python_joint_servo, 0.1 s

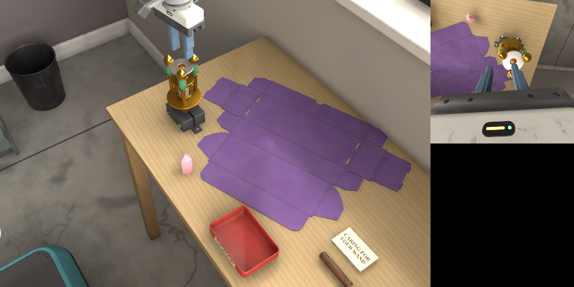R joints 3 36 75 0 68 168, 687 -31 270, 0 0 -100, -17 99 0, 34. Torso joints 482. Camera 292 -730 926, 36 51 -78, 82 -58 -1
arm.servo_j([0.049, 0.636, 1.305, -0.002, 1.195, 2.924])
arm.gripper.move(0.034)
torso.move(0.482)

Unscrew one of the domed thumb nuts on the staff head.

arm.servo_j([0.050, 0.635, 1.319, -0.002, 1.181, 2.921])
